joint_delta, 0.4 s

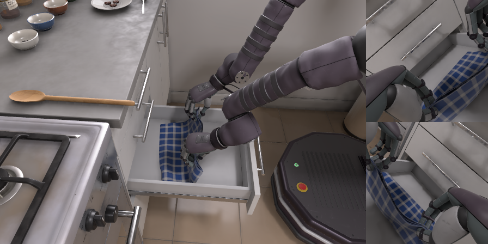R joints -17 77 -11 81 7 -18 -17, 712 -22 588, 14 5 -99, 93 34 15, 0, tips 17 34 141, 22 49 142, 6 49 142, -13 43 137, -27 45 121. L joints 11 68 9 82 26 -18 -58, 712 175 588, 14 -2 -99, -97 17 -14, 0, tips 17 -31 141, 22 -48 142, 8 -46 142, -13 -43 136, -28 -44 121. Torso joints 454. Camera 705 711 1334, 6 -68 -73, -100 -8 0

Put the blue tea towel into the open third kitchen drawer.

R500547507568520422492499t504545477i495474486m499484491r500500500l500500500 L576544548582437410495499t503454477i495527485m497515492r500500500l500499500
